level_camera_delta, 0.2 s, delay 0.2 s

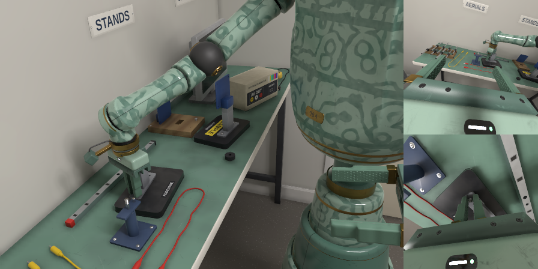R -207 531 716, 1 100 0, -72 1 69, 13. L 167 310 375, -94 12 32, 32 2 95, 110. Base. Camera 567, -3 47 88, 100 7 0

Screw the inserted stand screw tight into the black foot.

R502500499499397500501 B500500500
